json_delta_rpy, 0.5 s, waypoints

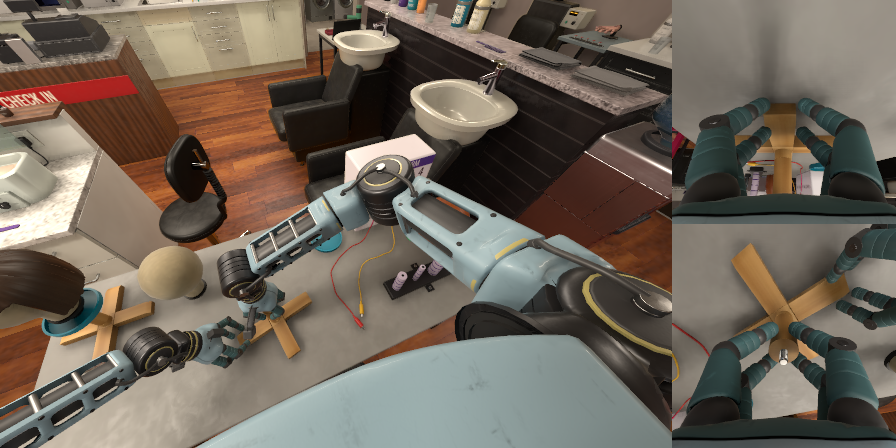R 347 69 108, 0 0 -100, 33 94 0, 9, tips 19 -13 131, 19 12 131, -19 13 131, -19 -12 132. L 328 178 26, 7 -43 -90, 98 18 -1, 28, tips 18 22 131, 19 -22 131, -19 -23 131, -19 23 131. Base. Camera 120 -27 710, 55 -23 -80, -38 -92 0

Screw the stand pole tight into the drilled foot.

{"right": {"position": {"x": 0.5, "y": -0.5, "z": -0.6}, "rotation": {"roll": 0.1, "pitch": -0.5, "yaw": -72.3}, "grip": 0.00, "thumb": {"thumb_x": 0.1, "thumb_y": 10.3, "thumb_z": -3.5}, "index": {"index_x": 0.0, "index_y": -14.8, "index_z": -6.8}, "middle": {"middle_x": 0.0, "middle_y": -14.7, "middle_z": -6.8}, "ring": {"ring_x": 0.0, "ring_y": 16.7, "ring_z": -6.8}}, "left": {"position": {"x": -0.7, "y": 1.3, "z": -7.0}, "rotation": {"roll": 0.9, "pitch": -0.3, "yaw": -0.1}, "grip": 0.26, "thumb": {"thumb_x": 0.0, "thumb_y": 0.2, "thumb_z": 0.0}, "index": {"index_x": 0.0, "index_y": -0.4, "index_z": 0.1}, "middle": {"middle_x": 0.0, "middle_y": -8.5, "middle_z": 2.8}, "ring": {"ring_x": 0.0, "ring_y": 0.3, "ring_z": -0.1}}}
